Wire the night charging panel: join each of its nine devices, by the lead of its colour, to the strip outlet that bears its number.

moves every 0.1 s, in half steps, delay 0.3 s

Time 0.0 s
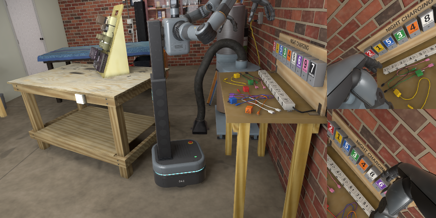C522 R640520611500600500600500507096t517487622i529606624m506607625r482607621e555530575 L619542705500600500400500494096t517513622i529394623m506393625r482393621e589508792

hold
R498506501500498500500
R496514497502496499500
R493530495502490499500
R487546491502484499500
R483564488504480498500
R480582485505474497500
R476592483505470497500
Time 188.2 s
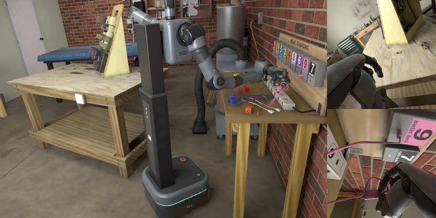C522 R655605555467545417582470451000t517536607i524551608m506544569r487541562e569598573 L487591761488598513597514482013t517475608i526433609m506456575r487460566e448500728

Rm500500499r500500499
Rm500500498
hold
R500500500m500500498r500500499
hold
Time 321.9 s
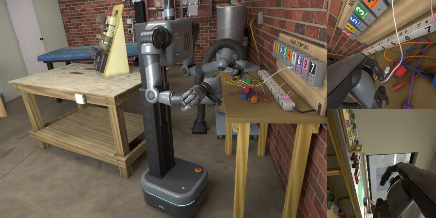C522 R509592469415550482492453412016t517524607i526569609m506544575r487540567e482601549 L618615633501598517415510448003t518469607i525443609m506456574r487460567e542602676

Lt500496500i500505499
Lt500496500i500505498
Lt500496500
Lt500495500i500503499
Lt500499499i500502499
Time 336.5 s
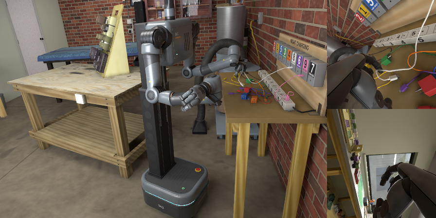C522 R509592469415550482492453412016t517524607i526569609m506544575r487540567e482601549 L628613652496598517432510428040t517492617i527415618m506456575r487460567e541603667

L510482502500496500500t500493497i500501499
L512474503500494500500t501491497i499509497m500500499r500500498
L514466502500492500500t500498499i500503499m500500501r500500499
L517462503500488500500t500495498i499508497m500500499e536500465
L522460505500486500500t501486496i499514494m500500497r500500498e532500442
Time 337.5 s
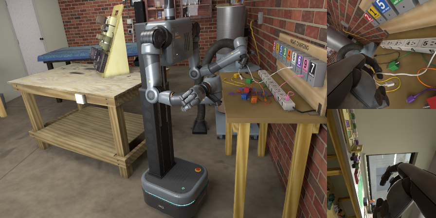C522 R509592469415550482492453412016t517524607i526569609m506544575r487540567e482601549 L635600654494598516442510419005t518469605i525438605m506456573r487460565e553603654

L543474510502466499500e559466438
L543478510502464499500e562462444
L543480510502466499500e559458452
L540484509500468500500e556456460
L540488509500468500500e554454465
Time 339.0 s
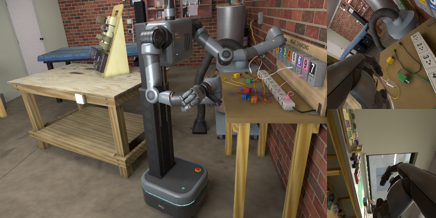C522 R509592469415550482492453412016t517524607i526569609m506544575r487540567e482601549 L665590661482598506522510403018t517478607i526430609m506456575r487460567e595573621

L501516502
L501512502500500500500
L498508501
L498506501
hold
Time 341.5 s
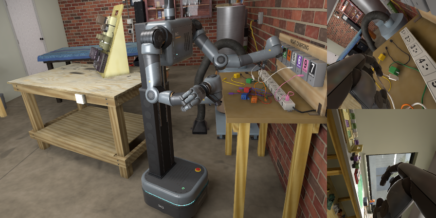C522 R509592469415550482492453412016t517524607i526569609m506544575r487540567e482601549 L662604653484598509507510401018t517478607i526430609m506456575r487460567e585582623

L482514500500510500500e474522510
L477510498500512500500e468522511
L471506496500514500500e463526516
L468504498500516500500e459530522
L465504497498518501500e459530526
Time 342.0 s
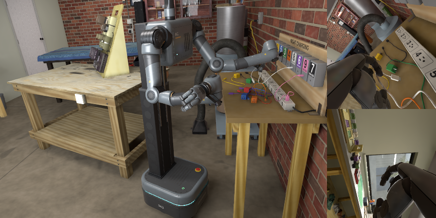C522 R509592469415550482492453412016t517524607i526569609m506544575r487540567e482601549 L659609652484598510500510401018t517478607i526430609m506456575r487460567e580587625

L465502497498518501500e458528529
L463502498500518500500e459528531
L464504495500518500500e460526533
L464506495500518500500e460522537
L467508496500520500500e460520542
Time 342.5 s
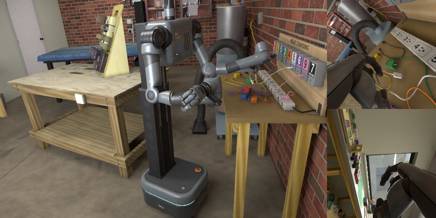C522 R509592469415550482492453412016t517524607i526569609m506544575r487540567e482601549 L651610651487598512484510402018t517478607i526430609m506456575r487460567e569594631

L466512494501522502500e459520544
L466514494500522500500e460518546
L468518493498524501500e457516550
L467520492498526501500e458512551
L467522492500526500500e460510555
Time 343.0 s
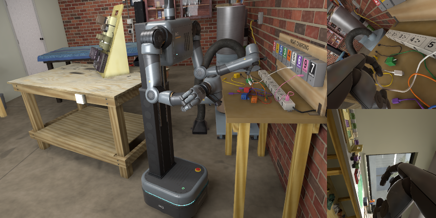C522 R509592469415550482492453412016t517524607i526569609m506544575r487540567e482601549 L641612650489598515466510407018t517478607i526430609m506456575r487460567e558601641

L468524493500524500500e463506556
L471524494500524500500e462502545
L472524493498522501500e458500533
L477524493498520501500
L480526494500518500500
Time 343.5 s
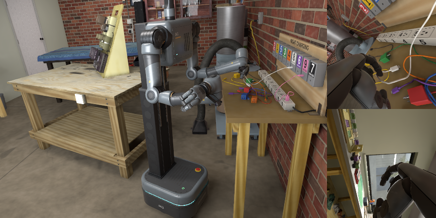C522 R509592469415550482492453412016t517524607i526569609m506544575r487540567e482601549 L633617647493598517445510417018t517478607i526430609m506456575r487460567e546604656

L480526496500518500500
L483526497500516500500
L483526497500516500500e481492538
L483526497500516500500e490492554
L486526498498514501500e494492552
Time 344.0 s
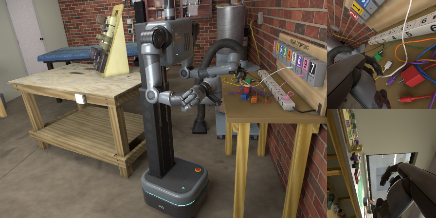C522 R509592469415550482492453412016t517524607i526569609m506544575r487540567e482601549 L626625646497598518429510430018t517478607i526430609m506456575r487460567e534603665

L488522499498512501500e493492541
L488518499500510500500e494492534
L489514496500508500500e499492530
L493510499500506500500e504494527
L497506499500504500500e506496522
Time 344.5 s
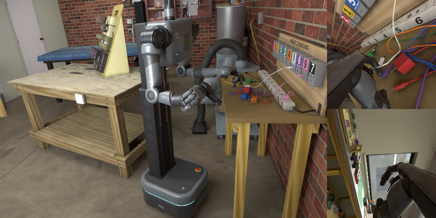C522 R509592469415550482492453412016t517524607i526569609m506544575r487540567e482601549 L622631645499598518421510439018t517478607i526430609m506456575r487460567e532601675

Le505498511
L500500500
hold
hold
L497498499t500506500i501494500e503498507
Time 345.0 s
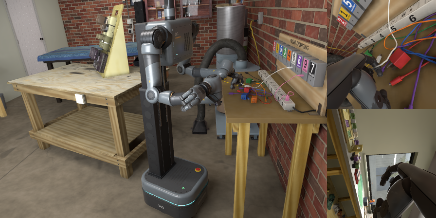C522 R509592469415550482492453412016t517524607i526569609m506544575r487540567e482601549 L621634645500598518418510443018t517478607i526430609m506456575r487460567e533600681

L495498498501500497500t500512505i501489505e507498514
L495500498t499516512i501484513
L495500498501502497500t499517515i501483515
L494498496501502497500t500518511i501486510
L494498496504500498500t500516504i501485503
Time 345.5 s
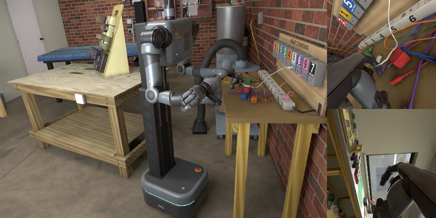C522 R509592469415550482492453412016t517524607i526569609m506544575r487540567e482601549 L620633644501598518418511443026t517483608i527424610m506456575r487460567e534599683

L494498496504500498500t501512500i501487500
L494500496501500497500t500508499
L494500496501500497500t500505499
L494498496
L494498496501500497500
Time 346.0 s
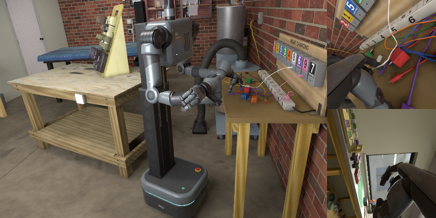C522 R509592469415550482492453412016t517524607i526569609m506544575r487540567e482601549 L619633643503598520418514444067t517510623i529396624m506456575r487460567e533599684

L494500496503500496500
L496500497
L496498495501502497500
L494498496501502497500
L494500496
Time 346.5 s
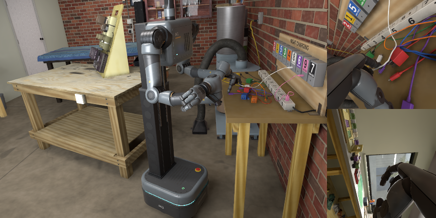C522 R509592469415550482492453412016t517524607i526569609m506544575r487540567e482601549 L617633642506597522418517445070t517513622i529396624m506456575r487460567e532599684

L494498496503500496500
L494498496
L495500498502500499500
L494500496502500499500
L494498496503500496500
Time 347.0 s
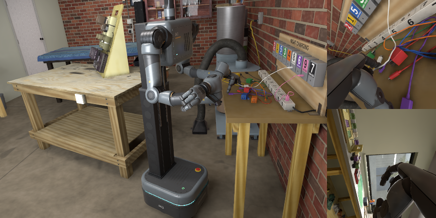C522 R509592469415550482492453412016t517524607i526569609m506544575r487540567e482601549 L616632641508597523418519446070t517513622i529396624m506456575r487460567e532599684

L494498496
L494500496501502497500
L495500498501502497500
L497500499
hold
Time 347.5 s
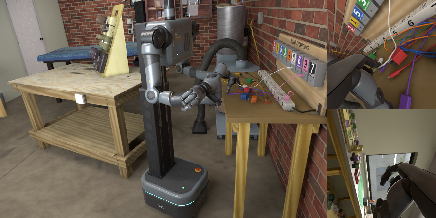C522 R509592469415550482492453412016t517524607i526569609m506544575r487540567e482601549 L614632641510596525419522446070t517513622i529396624m506456575r487460567e531599684

hold
L501496502499500503500
L504490503497498504500
L507484505495498507500
L509480509492498511500
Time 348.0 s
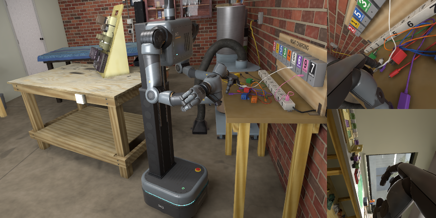C522 R509592469415550482492453412016t517524607i526569609m506544575r487540567e482601549 L614632640511596525419523447070t517513622i529396624m506456575r487460567e531598684

L510478511493498512500
L511480513493498512500
L513486518491498513500
L513492523491496513500
L512498525493496512500e508500503
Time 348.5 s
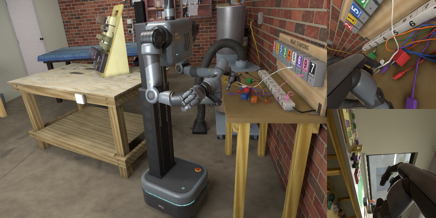C522 R509592469415550482492453412016t517524607i526569609m506544575r487540567e482601549 L615628642503598520418514445070t517513622i529396624m506456575r487460567e531599683

L512502525492498511500e508498507
L513502527492498511500e510498511
L512500525494498510500e512498512
L509500518496498506500e511498508
L505500511497500504500
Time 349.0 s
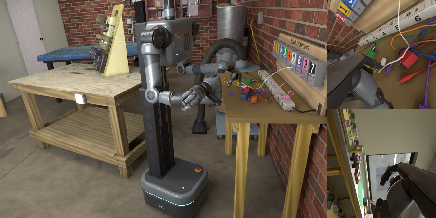C522 R509592469415550482492453412016t517524607i526569609m506544575r487540567e482601549 L618626647492599512418500442070t517513622i529396624m506456575r487460567e533599682

hold
hold
hold
L503506501499498503500
L507514501497498504500
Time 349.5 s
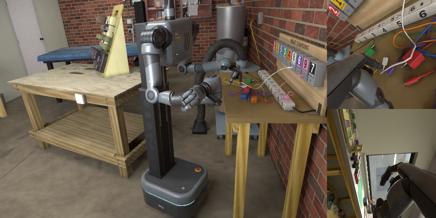C522 R509592469415550482492453412016t517524607i526569609m506544575r487540567e482601549 L620627651486599508419493442070t517513622i529396624m506456575r487460567e535599684

L510520502497500504500
L509524500497500504500
L504522500
L503518501
L499514498
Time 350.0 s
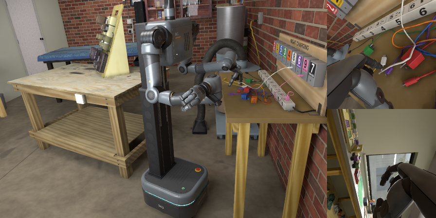C522 R509592469415550482492453412016t517524607i526569609m506544575r487540567e482601549 L621630652483598506420490441070t517513622i529396624m506456575r487460567e536599683

L496512495
L492506493
L490502489
L489500486e503500505
L489500486e505498511
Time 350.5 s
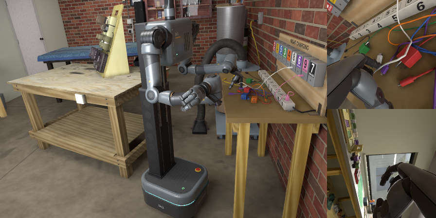C522 R509592469415550482492453412016t517524607i526569609m506544575r487540567e482601549 L621634651483598506420489441070t517513622i529396624m506456575r487460567e535599683

L489500487e503498505
L488500488
L487500486
L488500484
L489498486e503500501
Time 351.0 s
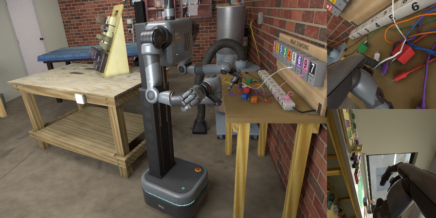C522 R509592469415550482492453412016t517524607i526569609m506544575r487540567e482601549 L619634648483598506420490441070t517513622i529396624m506456575r487460567e535599684

L489498487e506498508
L491500491e505498506
L494500492
L496500495
hold
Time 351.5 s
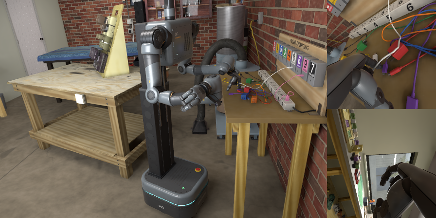C522 R509592469415550482492453412016t517524607i526569609m506544575r487540567e482601549 L615634644483598506420490441070t517513622i529396624m506456575r487460567e535599684

hold
hold
L505500502
L512500506
L520500508
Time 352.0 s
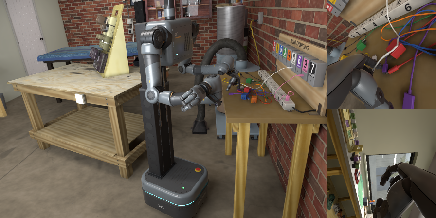C522 R509592469415550482492453412016t517524607i526569609m506544575r487540567e482601549 L614634643483598506420489441070t517513622i529396624m506456575r487460567e535599684

L524500508
L525500510
L523500511
L523500511
L523500511
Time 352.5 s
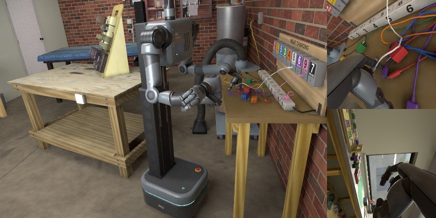C522 R509592469415550482492453412016t517524607i526569609m506544575r487540567e482601549 L618634644483598505420489441070t517513622i529396624m506456575r487460567e537600683

L517500512
L510500515
L503500521
L500500522
L498500523
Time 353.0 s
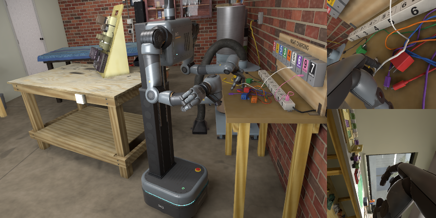C522 R509592469415550482492453412016t517524607i526569609m506544575r487540567e482601549 L624634647483598506420489441070t517513622i529396624m506456575r487460567e541600683

L497500521
L494500520
L493500521
L492498520
L491500518
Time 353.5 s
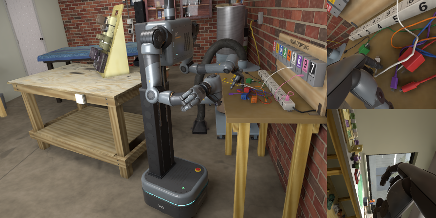C522 R509592469415550482492453412016t517524607i526569609m506544575r487540567e482601549 L624634653483598506420489441070t517513622i529396624m506456575r487460567e538598687

L492500515
L493500512
L497500508
hold
hold
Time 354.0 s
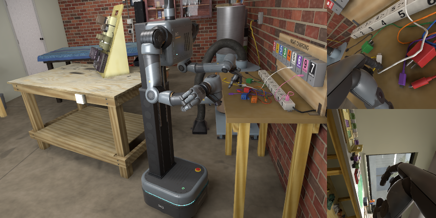C522 R509592469415550482492453412016t517524607i526569609m506544575r487540567e482601549 L622634658483598506420489441070t517513622i529396624m506456575r487460567e535597689

hold
L497500495e504500505
L495500489
L494500483
L494500478
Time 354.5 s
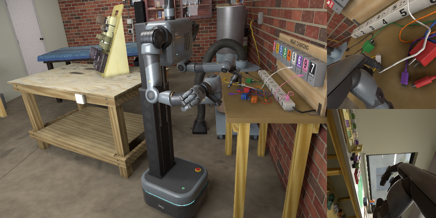C522 R509592469415550482492453412016t517524607i526569609m506544575r487540567e482601549 L622634659483598506420489441070t517513622i529396624m506456575r487460567e534597690

L493500477
L493500477
L495500476
L498498477
L499498476
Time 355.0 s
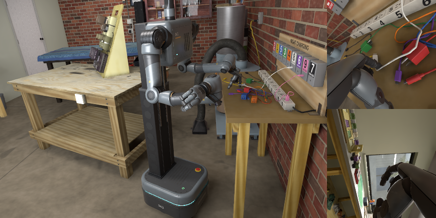C522 R509592469415550482492453412016t517524607i526569609m506544575r487540567e482601549 L620634654483598506420490441070t517513622i529396624m506456575r487460567e535597689

L499500476
L499500476
L498500479
L498500483
L500500487
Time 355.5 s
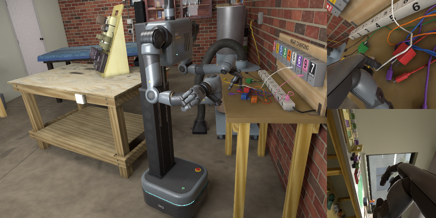C522 R509592469415550482492453412016t517524607i526569609m506544575r487540567e482601549 L620634647483598506420490441070t517513622i529396624m506456575r487460567e537599684

hold
L499500498
hold
hold
hold
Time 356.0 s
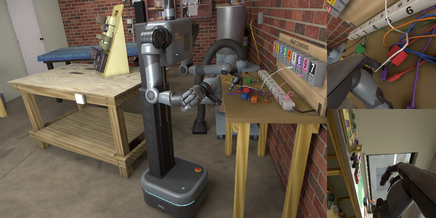C522 R509592469415550482492453412016t517524607i526569609m506544575r487540567e482601549 L619634644483598506420489441070t517513622i529396624m506456575r487460567e538600682

L504498500
L510496502
L514492502
L516486501
L514476502501500497500
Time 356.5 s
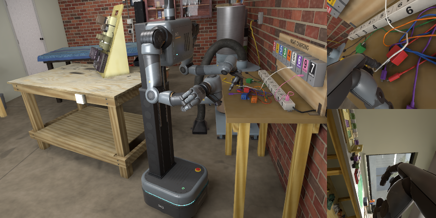C522 R509592469415550482492453412016t517524607i526569609m506544575r487540567e482601549 L620634644483598505420489441070t517513622i529396624m506456575r487460567e539600682

L510466502503500496500e518498505
L507462505503502496500
L504460509503504496500
L499460521505508496500
L494458529504512494500
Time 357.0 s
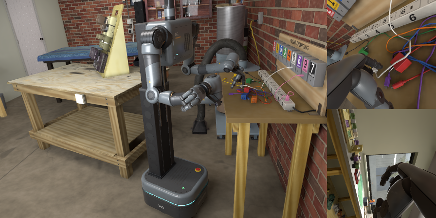C522 R509592469415550482492453412016t517524607i526569609m506544575r487540567e482601549 L623628644485599507420492441070t517513622i529396624m506456575r487460567e543600682

L491456536503514492500
L490458538505514493500
L490466534504512494500
L493474523503510496500
L496486511
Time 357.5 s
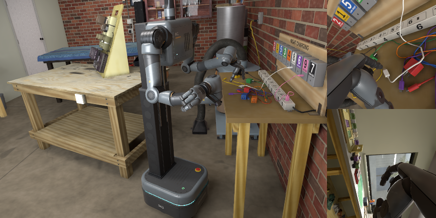C522 R509592469415550482492453412016t517524607i526569609m506544575r487540567e482601549 L623617650490599511415497448070t517513622i529396624m506456575r487460567e541598688

L499496503
hold
hold
L499504507501502502500
L499508516502506508500
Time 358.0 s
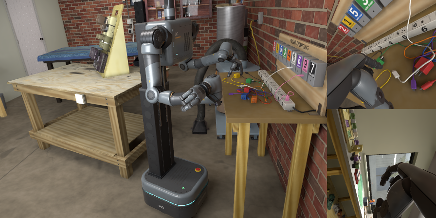C522 R509592469415550482492453412016t517524607i526569609m506544575r487540567e482601549 L621612656494599513411501454070t517513622i529396624m506456575r487460567e538595694

L498514528501510515500
L497520539500514522500
L494524552499520530500e492482530
L492524562499526534500
L490520567496528533500
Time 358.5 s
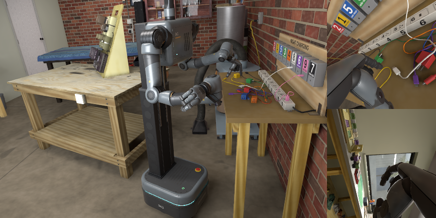C522 R509592469415550482492453412016t517524607i526569609m506544575r487540567e482601549 L621614660487598515409494459070t517513622i529396624m506456575r487460567e537594695

L487514566491530531500
L487506564489532528500
L487498560487532524500
L486490558485534520500
L487484555482534518500
